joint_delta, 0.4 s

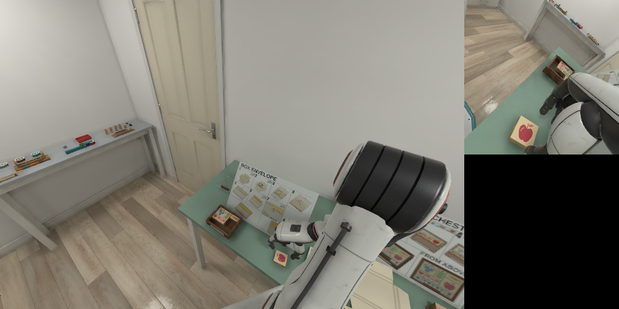R joints 61 16 138 -114 -58 48, 313 -192 67, 2 1 -100, 71 71 2, 43, tips 22 22 177, 22 112 178, 9 62 105, -14 57 94, -30 55 84. Torso joints 581. Base. Camera 24 129 845, 78 -24 -57, -29 -96 0

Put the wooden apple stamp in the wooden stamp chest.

R500501495479506509501t500500500i500500500m500500500r500500499l500500500 B500500500
